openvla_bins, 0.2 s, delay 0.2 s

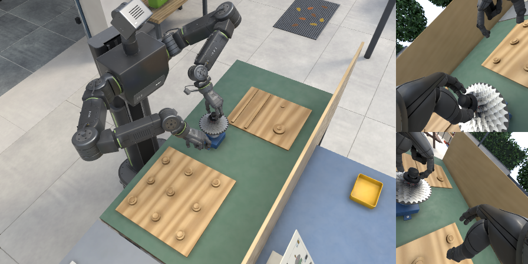R -2 55 1299, 4 62 78, 100 0 -5, 60, tips 12 3 105, 20 76 105, 5 76 105, -8 34 55, -18 33 50. L 68 -80 1432, 3 63 78, -74 -51 44, 34, tips 13 -16 104, 20 -62 105, 5 -63 105, -9 -34 55, -18 -33 50. Base. Camera 1259, -4 -62 -78

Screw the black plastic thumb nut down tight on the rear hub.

127 128 128 128 128 128 188 128 128 128 128 128 128 128 128 128 128 128 128 128 128 128 128 128 128 125 77 63 109 128 128 128 128 128 128 128 128 128 128 128 128 128 128 128 128 128 128
